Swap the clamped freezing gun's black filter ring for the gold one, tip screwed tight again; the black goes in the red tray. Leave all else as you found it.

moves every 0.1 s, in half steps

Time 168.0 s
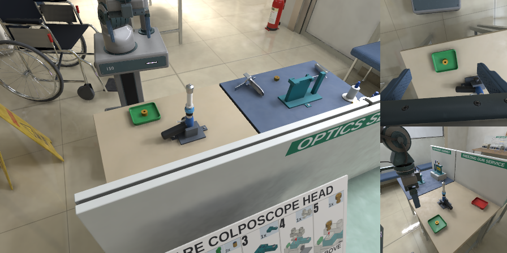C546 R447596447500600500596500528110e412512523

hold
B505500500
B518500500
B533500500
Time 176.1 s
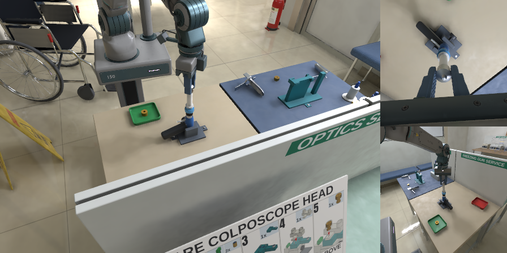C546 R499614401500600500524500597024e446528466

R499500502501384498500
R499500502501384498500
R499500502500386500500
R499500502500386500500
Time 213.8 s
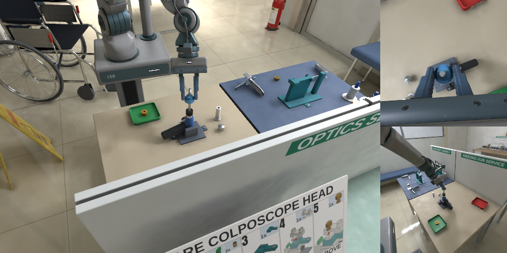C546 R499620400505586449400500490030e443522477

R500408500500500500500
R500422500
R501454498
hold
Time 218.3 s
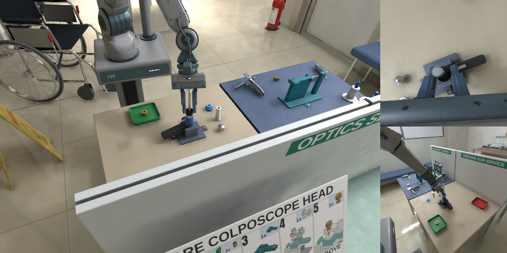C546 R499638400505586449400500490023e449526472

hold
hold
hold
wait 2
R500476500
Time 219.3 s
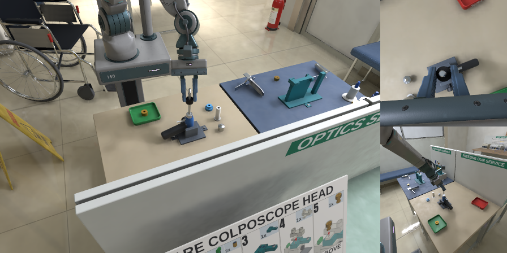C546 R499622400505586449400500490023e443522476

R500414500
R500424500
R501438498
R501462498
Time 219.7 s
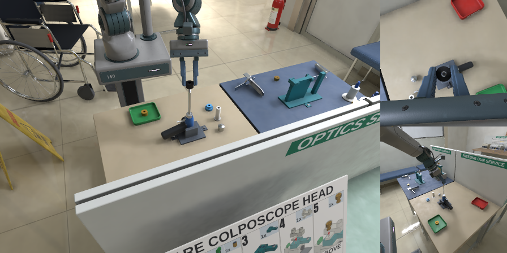C546 R499608400505586449400500490023e437519481

hold
hold
hold
R491506472
R482514439500498500500
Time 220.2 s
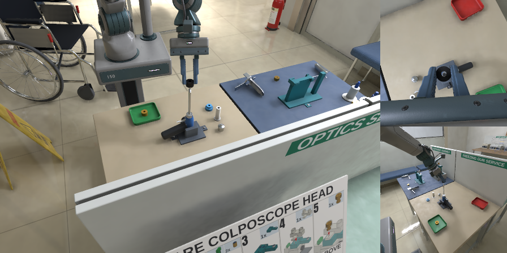C546 R499607398505586449400500490023e437519481

R475532413
R473544403500496500500
R472554401498496499500
R470558400498496499500
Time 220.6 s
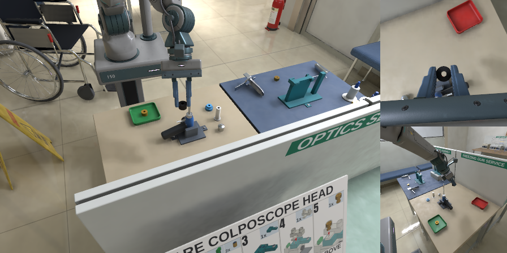C546 R493616379506586449401500488023e438525467

R470560404
R472560405498496499500
R472562403
R472562403501496498500
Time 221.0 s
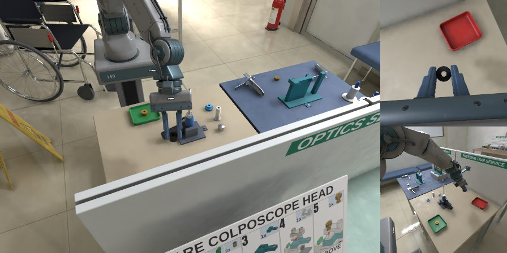C546 R487628359507586449401500486023e438536451

R472560403
R472560403498498499500
R473562406498496499500
R475564411
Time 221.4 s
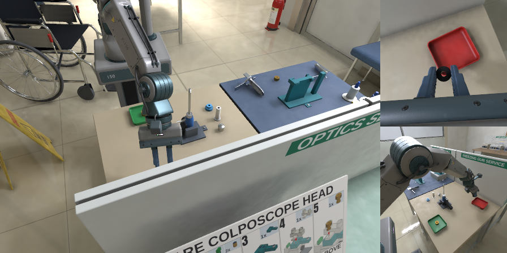C546 R482641339508586450401500484023e436552436

R478558425498498499500
R486548445498498499500
R494526471
hold
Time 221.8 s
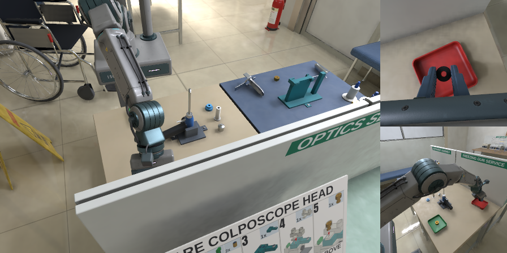C546 R478651327509586450402500483023e434566427

hold
hold
R500500500
hold
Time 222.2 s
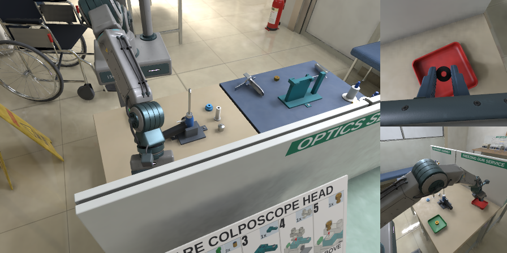C546 R478651327509586449402500482023e434566427

R501510498
R503530495
R503546495
R502548496
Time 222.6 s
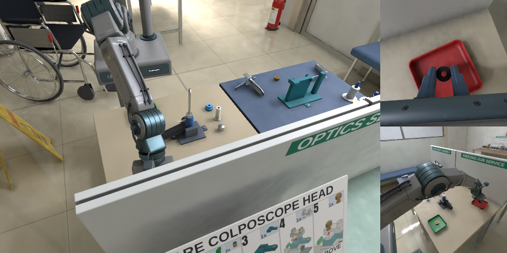C546 R479658326509586450402500482023e435569425

R500536500
R500522500
R500510500500500500521
hold
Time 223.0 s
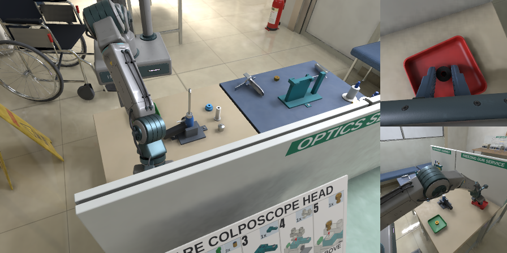C546 R479662326509586449402500483041e436572424

hold
hold
hold
hold
R497472505500506500500
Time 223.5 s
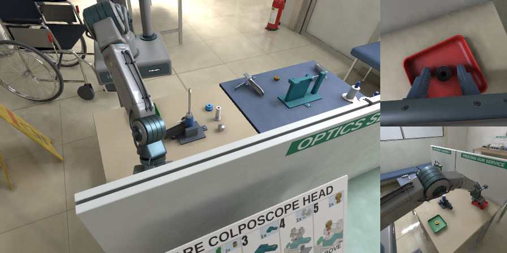C546 R478662326509586449401500483044e436572424

R495444515500514500500
R490436546499522502500
R479454578499528502500e535406563
R473474600500530500500e541406572
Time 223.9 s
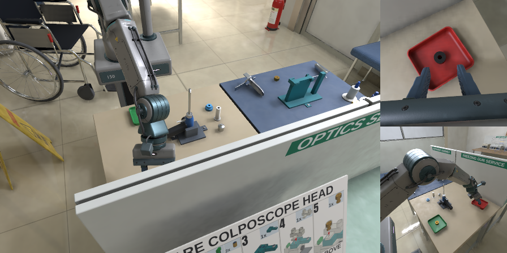C546 R476651337501585448400500499044e440558432

R469488609502528501500e542418575
R468498611502526501500
R468498611502526501500
R470498612502526501500
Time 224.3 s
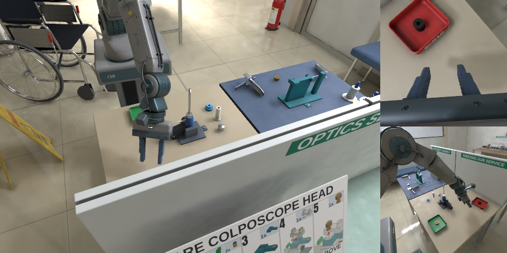C546 R469650360492586449402501517044e448543448

R470498612501526503500
R472500613501526503500
R472498613500526500500
R470498612500526500500
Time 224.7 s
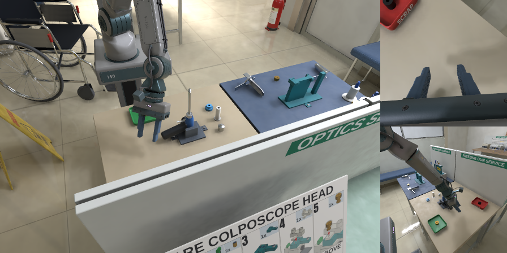C546 R463650383483586451406501535044e456534464

R470498612501526503500
R472500613501526503500
R472500613502526501500
R472504613502526501500
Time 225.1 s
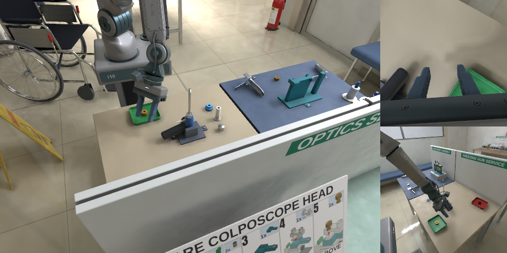C546 R458649406474586456414501552044e459528479

R471512608501524503500e516488560
R477518591501520503500e522496548
R484518568500516500500
R490512535500510500500
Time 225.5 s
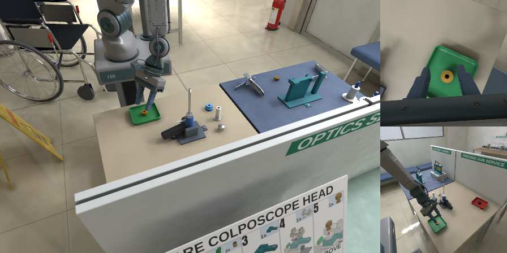C546 R453653423468586459422501562044e462526489

hold
hold
hold
R500522500
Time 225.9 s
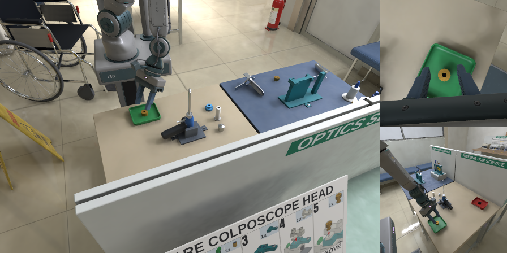C546 R453653423468586460422500563044e463527489

R502542501
R502548501
R500534500
R498518499
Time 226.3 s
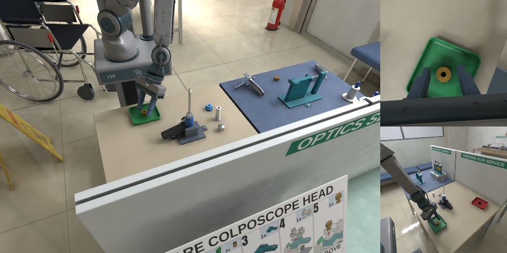C546 R453662423468586460422500563044e472533488

hold
hold
R500500500500500500460
R500500500500500500460
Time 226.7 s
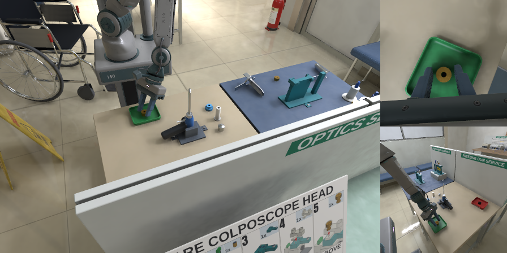C546 R453662423468586460422500563024e473534487

R500500500500500500464
hold
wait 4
R503474499500498500500
R509444495500494500500
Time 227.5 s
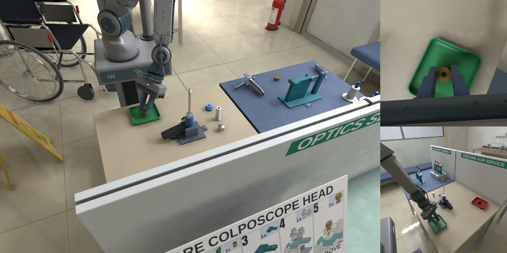C546 R454659423468586459422500562024e472533488

R523420489500486500500
R536412479500478500500
R553412472500470500500
R557418467500466500500
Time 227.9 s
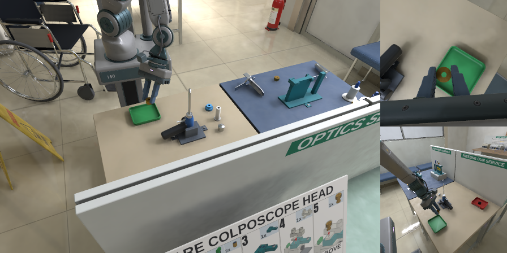C546 R462641419476586455412500548024e453521491

R563422465500464500500
R564422466500464500500
R564422468500462500500
R562422467501462498500
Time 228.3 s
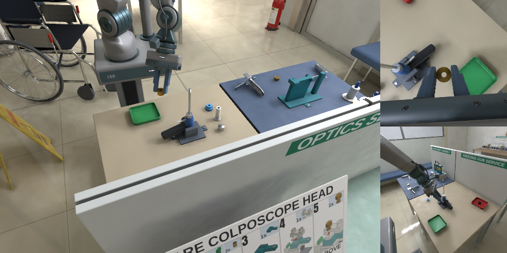C546 R475625412488586450403500523024e443517493

R563422465501462498500
R564424466500464500500
R572432463498466499500
R578444461498468499500
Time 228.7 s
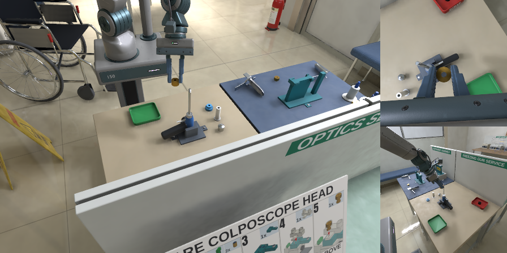C546 R489610405501586448400500498024e439516493

R570470464500478500500
R556492471500488500500
R532502484
R510500493
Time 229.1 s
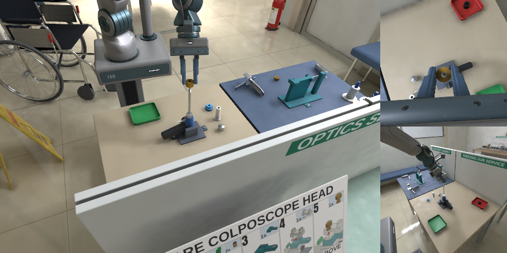C546 R499607400505586449400500490024e444518489

hold
hold
R500512500e510502502
R500524500
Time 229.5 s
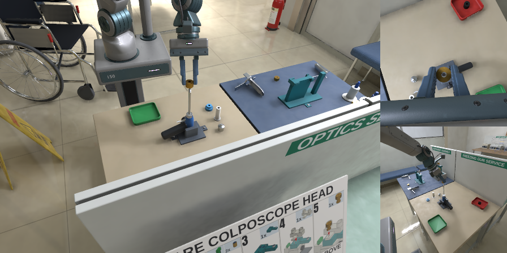C546 R499609400505586449400500490024e444518489

R500532500
R498540499
R498558499
R500576500
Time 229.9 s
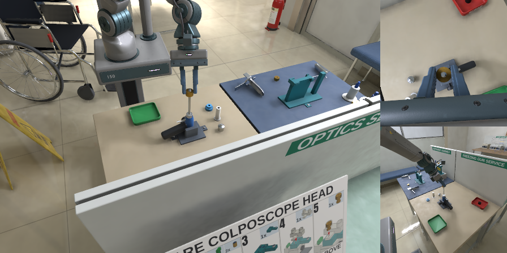C546 R499619400505586449400500490024e448520487

R499588502
R499584502
R497568501
R497550501
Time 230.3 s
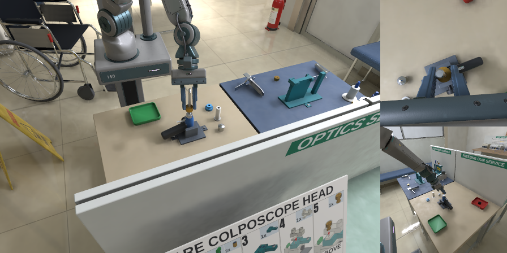C546 R499635400505586449400500490024e457525483

R497530501
R497516501500502500520
hold
R500500500
